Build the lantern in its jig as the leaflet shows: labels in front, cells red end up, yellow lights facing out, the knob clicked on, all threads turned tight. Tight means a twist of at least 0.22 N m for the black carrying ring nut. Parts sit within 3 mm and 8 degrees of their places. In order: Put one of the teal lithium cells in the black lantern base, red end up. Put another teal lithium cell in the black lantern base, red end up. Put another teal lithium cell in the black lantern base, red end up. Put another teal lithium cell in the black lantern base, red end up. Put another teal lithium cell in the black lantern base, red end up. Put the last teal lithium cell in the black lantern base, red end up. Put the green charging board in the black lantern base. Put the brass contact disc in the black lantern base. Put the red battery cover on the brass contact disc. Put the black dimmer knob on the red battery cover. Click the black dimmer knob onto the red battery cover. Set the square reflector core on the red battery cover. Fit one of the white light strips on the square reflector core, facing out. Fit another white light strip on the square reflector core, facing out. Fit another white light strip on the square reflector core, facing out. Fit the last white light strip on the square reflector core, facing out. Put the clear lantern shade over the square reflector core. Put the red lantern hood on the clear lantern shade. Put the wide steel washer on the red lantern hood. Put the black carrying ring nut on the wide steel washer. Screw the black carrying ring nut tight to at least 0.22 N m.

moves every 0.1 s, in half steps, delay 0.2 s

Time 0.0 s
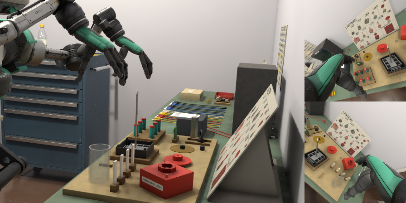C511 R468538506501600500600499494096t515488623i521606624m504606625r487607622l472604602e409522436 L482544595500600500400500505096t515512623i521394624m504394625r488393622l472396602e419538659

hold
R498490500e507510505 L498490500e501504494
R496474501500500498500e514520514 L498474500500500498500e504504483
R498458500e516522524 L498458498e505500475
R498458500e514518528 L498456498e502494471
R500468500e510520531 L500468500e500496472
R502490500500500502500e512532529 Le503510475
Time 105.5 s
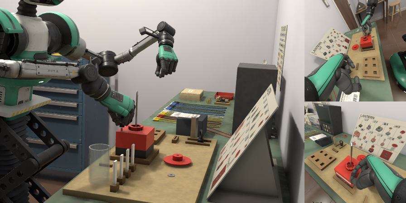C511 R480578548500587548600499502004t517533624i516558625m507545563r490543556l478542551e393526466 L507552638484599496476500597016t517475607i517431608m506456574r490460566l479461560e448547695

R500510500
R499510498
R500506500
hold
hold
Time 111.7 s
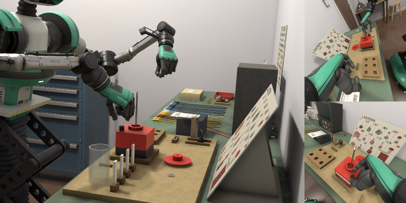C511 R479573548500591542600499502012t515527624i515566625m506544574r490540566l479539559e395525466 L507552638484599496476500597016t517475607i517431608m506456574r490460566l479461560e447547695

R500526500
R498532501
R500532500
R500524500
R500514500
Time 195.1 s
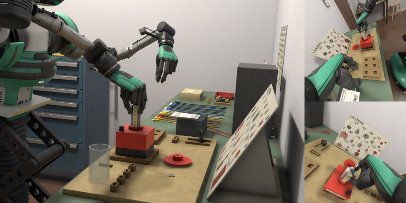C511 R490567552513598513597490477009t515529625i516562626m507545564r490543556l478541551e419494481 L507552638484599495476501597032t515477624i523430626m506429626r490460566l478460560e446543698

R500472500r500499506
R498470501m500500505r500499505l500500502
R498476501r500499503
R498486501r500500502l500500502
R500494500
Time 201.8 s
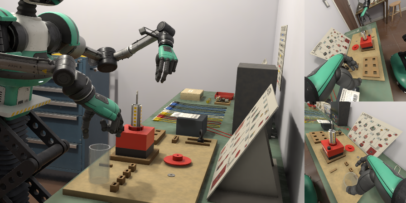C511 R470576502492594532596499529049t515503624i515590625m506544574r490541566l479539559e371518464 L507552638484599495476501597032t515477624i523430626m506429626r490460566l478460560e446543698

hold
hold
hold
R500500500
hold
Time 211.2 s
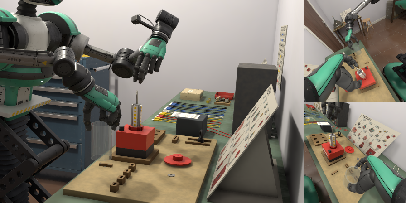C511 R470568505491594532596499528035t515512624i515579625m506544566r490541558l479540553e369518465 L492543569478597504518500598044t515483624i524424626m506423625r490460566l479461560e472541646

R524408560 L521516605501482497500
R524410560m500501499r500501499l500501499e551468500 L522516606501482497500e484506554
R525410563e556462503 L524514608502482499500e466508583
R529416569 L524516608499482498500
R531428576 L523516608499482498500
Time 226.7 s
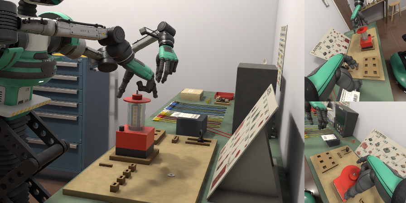C511 R491556556492596528596500528072t515488623i515605624m506543574r490540566l478540558e412504474 L507552638484599496477500597044t515483624i524424626m506423625r490460566l479461560e447543698

R508482468496500499500t500514500i500485493e488488495
R513528443491500497500t500513496i500489486
R516568426489500497500t499512489i501489487
R520576420491500497500t500512484i501490491
R524578425491500497500t500510486i501491496
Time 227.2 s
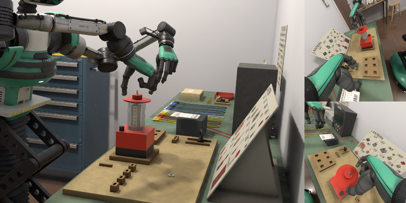C511 R493555550493597525596500528045t516504623i515583617m506543574r490540566l479539559e410504473 L507552638484599496477500597044t515483624i524424626m506423625r490460566l479461560e447543698

R532580431488500495500t501511492i500497499
R538580437488500495500t500501500i500499500
R549580442488500495500t500502500i501495499m500500498r500501498l500500499e526518510
R557578448488500495500t500501499i500498500m500501500r500501500l500500501
R562578452488500495500t501503499i500500501m500500501l500500501
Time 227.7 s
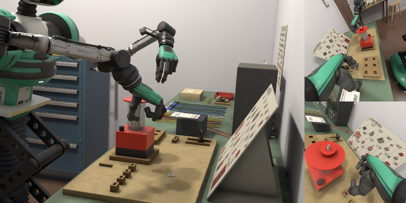C511 R500575531495599516596500528023t516520607i517572608m506543574r490540566l479539559e409511471 L507552638484599496476500597044t515483624i524424626m506423625r490460566l479461560e447543698

R566578458488500495500t500503499i500499500m500500501r500499500l501500500
R565578460490500495500t501503500i500501500r500499500l501500500
R550570471492502496500t500502500
R527560485495502497500e528524522
R511538496497500497500e513512513
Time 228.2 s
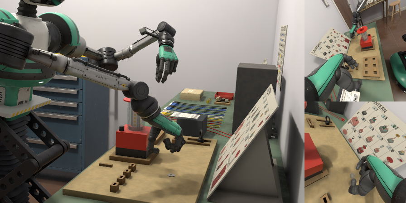C511 R515594519498600506596500529019t516523606i517569608m506544574r490540566l479539559e420518477 L507552638484599496477500597044t515483624i524424626m506423625r490460566l479461560e447543698

R502516499e506504504
hold
hold
hold
hold
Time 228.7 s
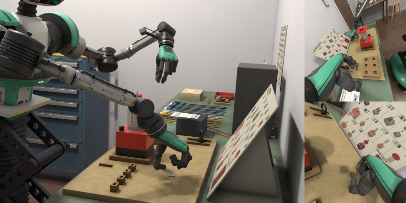C511 R519603516499600504596500528019t517523606i517571608m506544574r490540566l479539560e424522480 L507552638484599496477500597044t515483624i524424626m506423625r490460566l479461560e447543698

hold
R500512500
R502524499
R500530500
R500522500
R500514500
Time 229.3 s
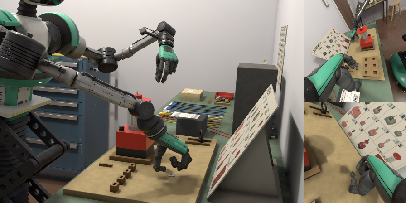C511 R519606516499600504596500528019t517523606i517571608m506544574r490540566l479539560e424523480 L507552638484599496477500597044t515483624i524424626m506423625r490460566l479461560e447543698

hold
hold
hold
Rt500502500i500498501
Rt501505500i501496501
hold
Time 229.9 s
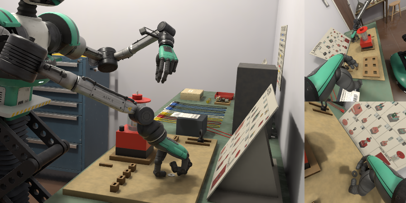C511 R519608516500600504596499528019t517523606i517570607m506544574r490540566l479539560e425525481 L507552638484599496477500597044t515483624i524424626m506423625r490460566l479461560e447543698

Ri501495500
Rt500502500i500495500
Ri500495500
Rt500502500i500495500
Rt500503500i500495500
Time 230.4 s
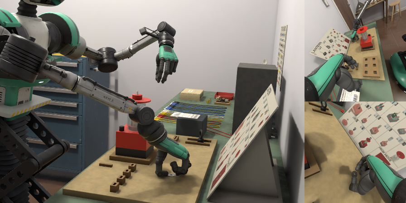C511 R519608516500600504596499528011t517528606i518564608m506544574r490540566l479539560e425525481 L507552638484599496477500597044t515483624i524424626m506423625r490460566l479461560e447543698

Rt500504500i500495500
Rt500501500i500500501
Rt500501499i500498499m500500499r500501499l500500499
Rt501503498i501496498m500500497r500500497l500500497
R497502499
R497494499t501504498i501495498m500500497r500500497l501500497
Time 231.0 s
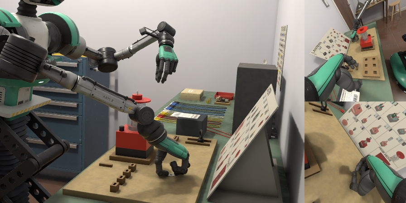C511 R519608516500600504596499528007t517530607i518561608m506544574r490540566l479539559e425525481 L507552638484599496477500597044t515483624i524424626m506423625r490460566l479461560e447543698

R497484499t500503498m500500497r500500497l501500497
R500468500m500500497r500500497
R500452500m500500497r500500497l500501498
R500430500e488466489
R499414503m500500497r500501498l500501499e486460488
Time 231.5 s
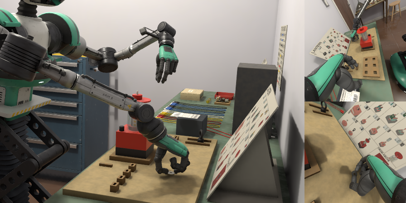C511 R519605516499600504596499528007t518531607i518561608m506544569r490540561l479539555e424523480 L507552638484599496477500597044t515483624i524424626m506423625r490460566l479461560e447543698

R494404508e484456488
R487406517e479456488
R476404531t499503498m500501499r499501499l500501499
R468406544
R464404552
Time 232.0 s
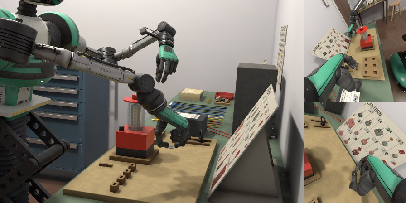C511 R518585518500600504596499528007t518531607i518562608m506544565r491540559l479540553e420514477 L507552638484599496477500597044t515483624i524424626m506423625r490460566l479461560e447543698

R462406552r500501499
R459410555
R456414560e490460501
R451430569e491460505
R444448579
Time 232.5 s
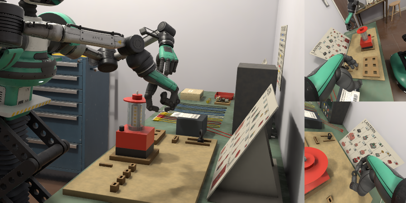C511 R509562530500600504596499528007t518531607i518562608m506545565r490542557l478541552e415505475 L507552638484599496477500597044t515483624i524424626m506423625r490460566l479461560e447543698

R437474585
R439488585
R451506569
R466514545
R484512522
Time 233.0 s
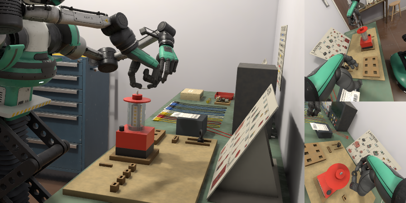C511 R495551549500600504596499528007t518531607i518562608m506545565r490542557l478541552e415498477 L507552638484599496477500597044t515483624i524424626m506423625r490460566l479461560e447543698

hold
hold
hold
hold
hold
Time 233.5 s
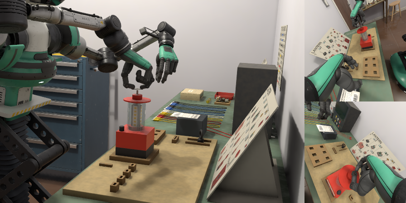C511 R491553555500600504596499528007t518531607i518562608m506545565r490542557l478541552e416497478 L507552638484599496477500597044t515483624i524424626m506423625r490460566l479461560e447543698

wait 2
R500500500
R500504500
R500506500
R500508500
R500508500
hold
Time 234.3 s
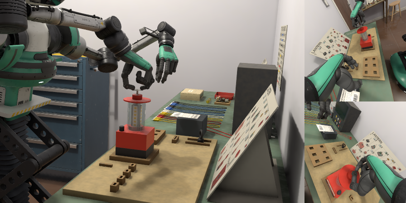C511 R491553555499600504596499528007t518531607i518562608m506545565r490542557l478541552e416498478 L507552638484599496477500597044t515483624i524424626m506423625r490460566l479461560e447543698

R498502501
Re499490503
hold
R500498500
hold
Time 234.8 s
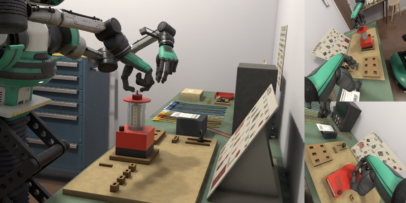C511 R491555555499600504596499528007t518531607i518562608m506545565r490542557l478541552e417498478 L507552638484599496477500597044t515483624i524424626m506423625r490460566l479461560e447543698

hold
R500504500
R500508500
R500512500
R500510500
R500506500
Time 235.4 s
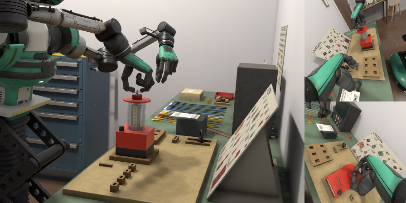C511 R491555555499600504596499528007t518531607i518562608m506545565r490542557l478541552e417497478 L507552638484599496477500597044t515483624i524424626m506423625r490460566l479461560e447543698

hold
hold
Rt500502499i501496498
Rt500501500i500498500
Rt500499500i500501500
Rt500498500i500502500
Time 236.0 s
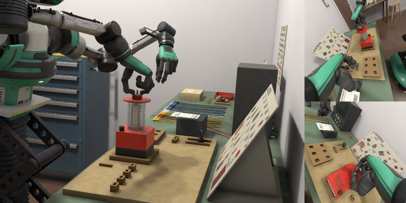C511 R491557555499600504596499528007t518531607i518562608m506545565r490542557l478541552e417498478 L507552638484599496477500597044t515483624i524424626m506423625r490460566l479461560e447543698

Rt500497500i500503500
Rt499495500i499506500m500499504r500499502l500499502
Rt500497500m500500506r500499504l501498503
Rm500499507l501497503
Rm500500505l501498503
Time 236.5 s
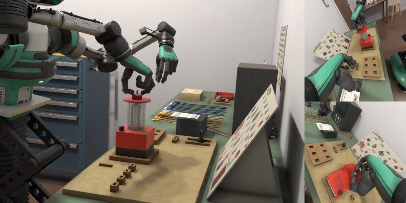C511 R491557555500600504596499528012t517527607i518565608m506544566r490542558l478541553e417498478 L507552638484599496477500597044t515483624i524424626m506423625r490460566l479461560e447543698

R500494500m500500503r500500502l500500502
R500490500m500500502r500500502l500500502
Rr500500502
Rr500500502l500500502
Rr500500502
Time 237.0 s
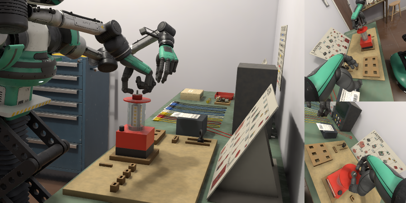C511 R491556555499600504596499528015t518526607i517568608m506544573r490541563l479539557e417498478 L507552638484599496477500597044t515483624i524424626m506423625r490460566l479461560e447543698

Rr500500502
Rl500501501
R498498501 Lt500501500i499498500m500501500
Lt500507501i498491501m499509497
Lt500517501i495481501m499525480
Lt500524499i494478499m500531460
Lt501522498i494481497m501520461
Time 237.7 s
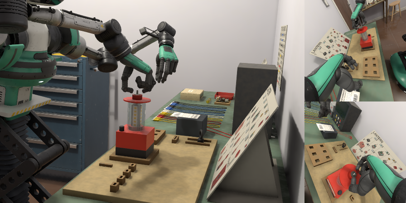C511 R491555555500600504596499528015t518526607i517568608m506544574r490541566l478539560e417497478 L507552638484599496477500597049t515487625i522418627m506430623r490460566l479461560e447543698

Lm501508475
Lt500506499m501501488
Lm500501494
Lm500500496
R498490492500498500500 L508506493500502500500t500494501i499505501
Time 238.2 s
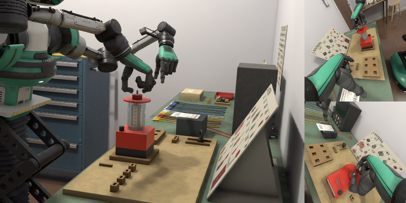C511 R491555555500600504596499528015t518526607i517568608m506544574r490541566l478539560e417497478 L507552638484599496477500597072t515512623i516395624m506457577r490460566l479461560e447543698

R494472481500496500500 L525518479499504498500t500489502i499510502
R485466454503492501500 L543532463501504497500t500485501i500512501
R474480420505484503500 L559544447501506496500i500513500
R467498393505478503500 L566550439500508494500i500511500
R465504385505476503500 L571552435502508493500i500512500
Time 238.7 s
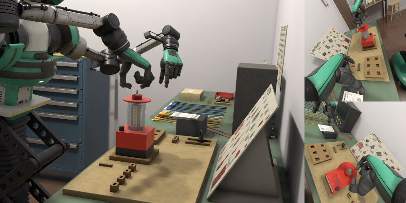C511 R489551550499600505595499532015t518526607i517568608m506544574r490541566l478539560e413498476 L513557633484599496479500598054t515501625i515407626m506457574r490460566l479461560e450544694

R464504388505476503500e408540469 L572552437502506493500t500498498i500505500
R464502388505476503500e415532477 L571554439500506494500t500492500i500504500
R464502388503476503500 L571556439499508492500t500498500i500502500
R464502388503476503500 L572554437501508491500t500495500i500508499m500500498r500500499l500500499
R464504388504476505500 L570556437501508491500i500501500m500499500r499500500l501500500
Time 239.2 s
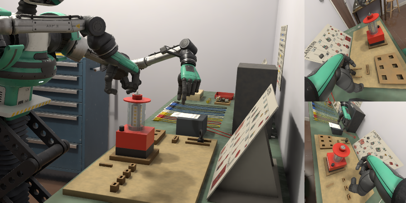C511 R480552521496600509586499550015t518526607i517568608m506544574r490541566l478539560e389508465 L531570617487599497485501599039t515491624i515419625m506457574r490460566l479461560e463547676

R465504385504476505500 L571558441499506492500t500496500m500500501r500500501
R466502387504476505500 L557556454500504494500t500499500i500498500m500500501r500500501l500500501
R466502387504476505500 L533552472501502496500t500496500i500505500m500500499r500500499l500500499
R468502401504478505500 L513538489t500498500i500499500m500499500r500500499l500501500
R475502422501482504500 L504520499i500498500m500500501l501500500
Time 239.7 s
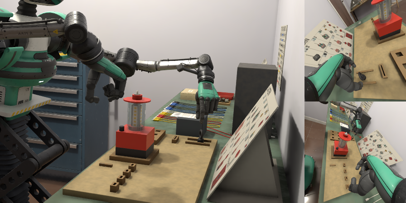C511 R472553496492599510576499565015t518526607i517568608m506544574r490541566l478539560e377514464 L546583604491600498491502600034t515488624i515421625m506457574r490460566l479461560e472540652

R484500451501488502500 Lm500500501r500500501l500500501
R493500477499494503500 L501500502
R498500494
hold
hold
